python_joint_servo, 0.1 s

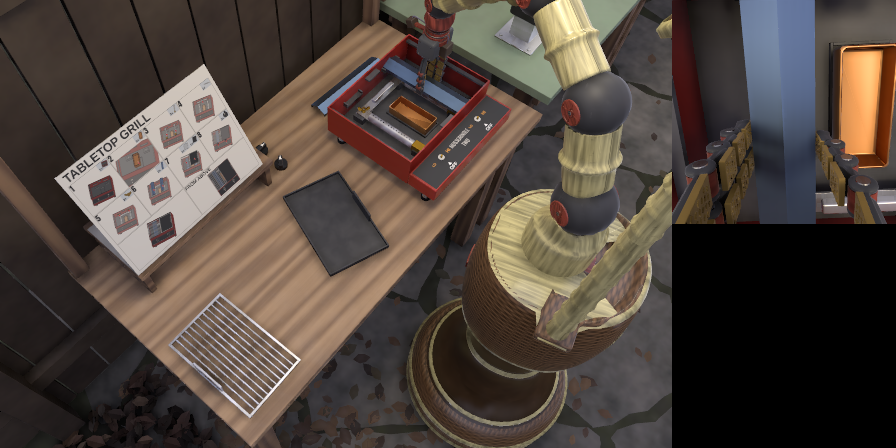R joints 40 23 32 81 0 43 153, 501 -395 926, 1 0 -100, 24 97 0, 55. Torso joints 247. Base. Camera 184 794 2218, 23 -44 -87, -89 -45 0
arm.servo_j([0.701, 0.397, 0.567, 1.419, 0.007, 0.750, 2.676])
arm.gripper.move(0.055)
torso.move(0.247)
base.move(0.000, 0.000, 0.000)

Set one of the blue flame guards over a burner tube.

arm.servo_j([0.702, 0.399, 0.567, 1.418, 0.007, 0.750, 2.675])
arm.gripper.move(0.070)
